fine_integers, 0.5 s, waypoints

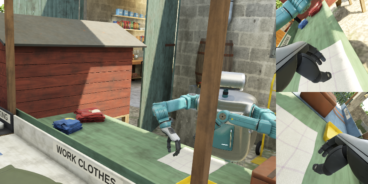R 653 -78 86, 1 1 -100, 32 95 1, 35, tips 15 22 124, 22 72 126, 4 72 125. L 423 -2 94, 1 -1 -100, -20 98 -1, 35, tips 15 -22 125, 22 -72 125, 4 -72 125. Base. Camera 1959 607 718, -79 -58 -20, -60 80 6
65308,-7765,8624,5064,30964,127,3451,1523,2227,12404,2159,7169,12561,398,7186,12538,42344,-242,9378,-3162,31210,-184,3513,1489,-2178,12467,2159,-7185,12523,394,-7195,12543,0,0,0

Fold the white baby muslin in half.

64629,-3323,4880,1898,31340,52,3466,1534,2202,12406,2156,7176,12558,400,7193,12534,39438,-241,4829,1573,31338,49,3531,1499,-2162,12467,2156,-7193,12521,396,-7203,12540,-2,-18,-1
